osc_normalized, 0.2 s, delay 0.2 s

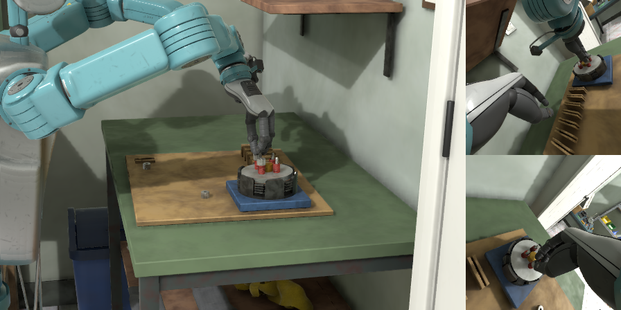R 554 -278 117, 0 -1 -100, 10 -100 1, 4, tips 15 37 124, 24 57 126, 6 55 125. L 624 -66 175, 14 -21 -97, -53 81 -26, 1, tips 16 -35 124, 16 -59 125, 7 -43 74. Base. Camera -154 -1614 561, 42 86 -29, 90 -44 1

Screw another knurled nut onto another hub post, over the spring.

[0.001, -0.003, 0.029, -0.004, 0.008, 0.376, 0.80, 0.000, 0.000, 0.000, 0.000, 0.000, 0.000, 0.000, 0.000, 0.000, 0.000, 0.000, 0.000, 0.000, 0.000, 0.000, 0.97, 0.000, 0.000, 0.000, 0.000, 0.000, 0.000, 0.000, 0.000, 0.000, 0.000, 0.000, 0.000]
